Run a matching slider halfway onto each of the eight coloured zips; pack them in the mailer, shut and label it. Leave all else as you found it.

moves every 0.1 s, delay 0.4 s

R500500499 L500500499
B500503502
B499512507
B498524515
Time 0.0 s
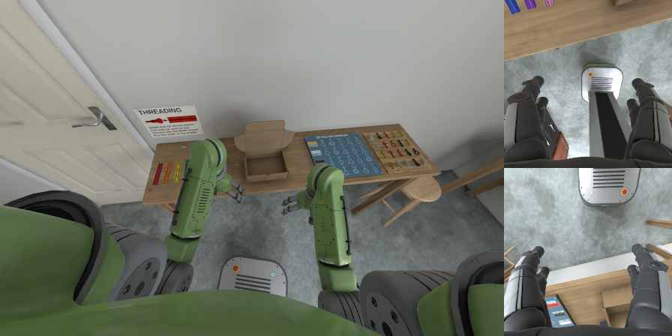C557 R549664309500600500401500513126t518426647i518574647m482574647r482426647e549619234 L470650319500600500599500486126t518574647i518426647m482426647r482574647e450612250

L495500500 B496535522
B495545528
B494552531
B494555534
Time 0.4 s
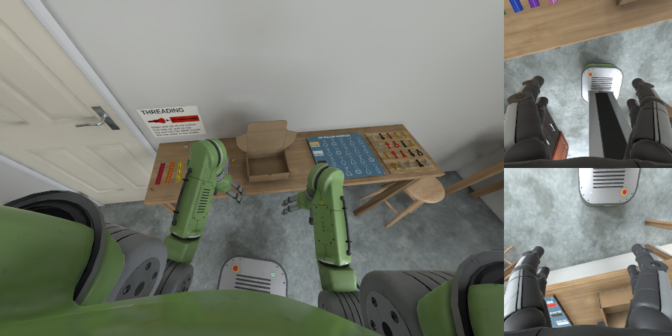C557 R548664309499600500401499513126t518426647i518574647m482574647r482426647e546619234 L469649319499600500599501486126t518574647i518426647m482426647r482574647e447613250

B494557536
B494556535
B494552532
R501499499 B494546529
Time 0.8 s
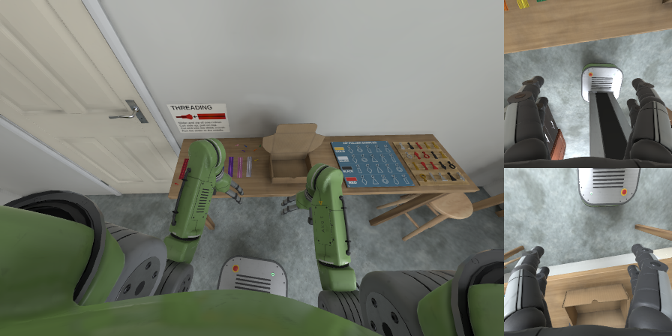C557 R549664308500600500401500513126t518426647i518574647m482574647r482426647e553619232 L470650319500600500599500487126t518574647i518426647m482426647r482574647e455613250

B496538524
B497528518
B499517511
hold
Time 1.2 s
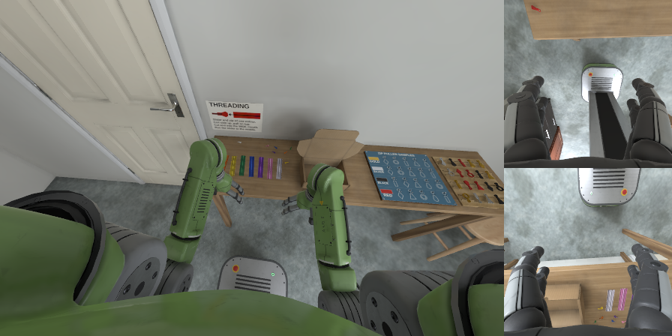C557 R550664308500600500401500513126t518426647i518574647m482574647r482426647e550619233 L471650319500600500599500486126t518574647i518426647m482426647r482574647e452612249

hold
hold
hold
hold
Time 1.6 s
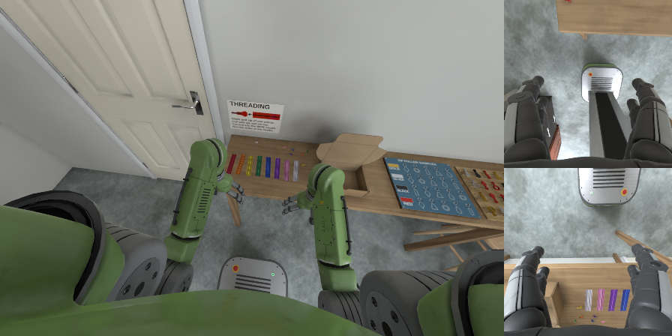C557 R551663308500600500401500513126t518426647i518574647m482574647r482426647e551619234 L472650319501600500599499486126t518574647i518426647m482426647r482574647e453613250

hold
hold
hold
hold
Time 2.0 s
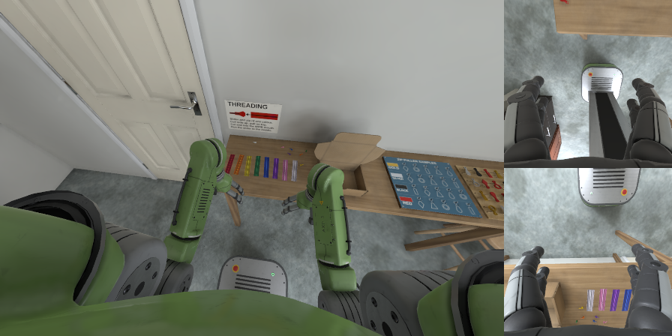C557 R549664309500600500401500513126t518426647i518574647m482574647r482426647e549619234 L470650319500600500599500486126t518574647i518426647m482426647r482574647e450613250

R501497508501494500500 L504498509501493500500
R500494518502487500500 L507497521502486500500
R499491530503480499500 L509496533503478499500
R498488540503473498500 L511495543504472498500
